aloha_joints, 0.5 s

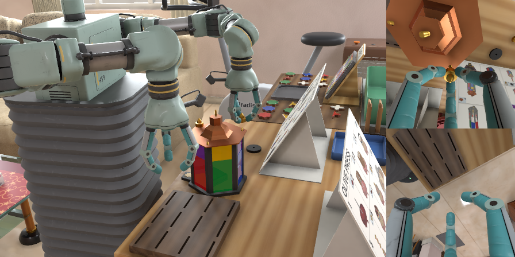R joints 125 67 -120 113 -111 106 -104, 416 -381 1020, 0 0 -100, 39 -92 0, 44, tips 0 -30 147, 26 15 147, -26 15 147. L joints 94 12 -91 86 -121 110 162, 515 2 972, 0 0 -100, -55 83 0, 19, tips 0 17 145, 15 -10 145, -15 -8 145. Torso joints 358. Base. Camera 664 -1075 1412, -25 88 -40, 97 24 -6
[1.647, 0.206, -1.592, 1.492, -2.119, 1.913, 2.825, 0.13, 0.000, 0.017, 0.145, 0.015, -0.010, 0.145, -0.015, -0.008, 0.145, 2.183, 1.170, -2.100, 1.970, -1.932, 1.846, -1.818, 0.31, 0.000, -0.030, 0.147, 0.026, 0.015, 0.147, -0.026, 0.015, 0.147, 0.358, 0.000, 0.000, 0.000]

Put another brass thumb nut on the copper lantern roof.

[1.597, 0.206, -1.604, 1.497, -2.148, 1.875, 2.849, 0.03, 0.000, 0.007, 0.141, 0.000, -0.002, 0.137, -0.002, 0.000, 0.138, 2.183, 1.170, -2.100, 1.971, -1.933, 1.846, -1.818, 0.31, 0.000, -0.029, 0.147, 0.026, 0.015, 0.147, -0.026, 0.015, 0.147, 0.358, 0.000, 0.000, 0.000]
